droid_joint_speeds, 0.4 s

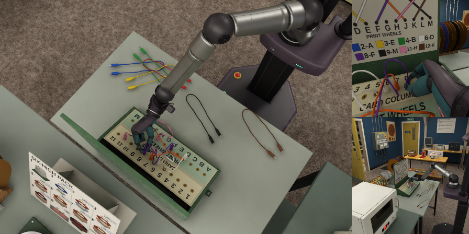R joints 34 77 7 66 -55 -45 74, 755 -208 932, 61 53 -59, 79 -50 36, 0, tips 18 36 124, 16 57 125, 7 45 62, -10 43 56, -22 42 51. Torso joints 791. Base. Camera 910 75 2192, -25 -20 -95, -61 80 -1

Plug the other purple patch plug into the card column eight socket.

[0.00, 0.03, 0.01, -0.01, 0.04, -0.04, -0.06, 1.00, 0.000, 0.000, 0.000, 0.000, 0.000, 0.000, 0.000, 0.000, 0.000, 0.000, 0.000, 0.000, 0.000, 0.000, 0.000, -0.001, 0.000, 0.000, 0.000]
